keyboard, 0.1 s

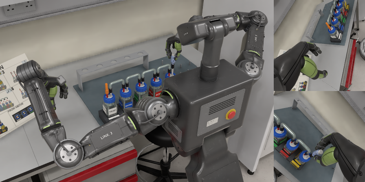R 162 783 1312, -2 100 0, -69 -1 72, 16, tips 15 30 124, 24 60 125, 6 62 125, -10 41 60, -22 41 55. L -313 757 945, 0 100 -1, -28 -1 -96, 60, tips 15 -9 124, 24 -85 125, 6 -85 126, -10 -40 66, -22 -40 59. Base. Camera 1038, -1 60 80, 100 2 0

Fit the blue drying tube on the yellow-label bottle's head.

R> f3 x15
